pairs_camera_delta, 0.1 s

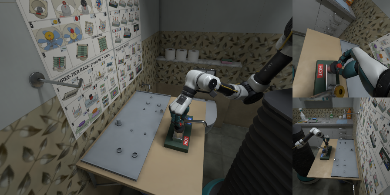R 159 122 710, 3 84 55, -77 37 -53, 11, tips 15 32 124, 23 60 125, 7 58 125, -10 43 56, -22 42 51. Base. Camera 638, -3 -84 -55

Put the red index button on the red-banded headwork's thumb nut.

position x=+1 y=+0 z=+0 rotation rx=+0.0 ry=+0.1 rz=-0.2 grip=-11 thumb thumb_x=+0 thumb_y=+9 thumb_z=-2 index index_x=-1 index_y=-6 index_z=-2 middle middle_x=+0 middle_y=-3 middle_z=-1 ring ring_x=+0 ring_y=-1 ring_z=+1 little little_x=+0 little_y=+0 little_z=+0 | base forward=+0 left=+0 turn_left=+0.0
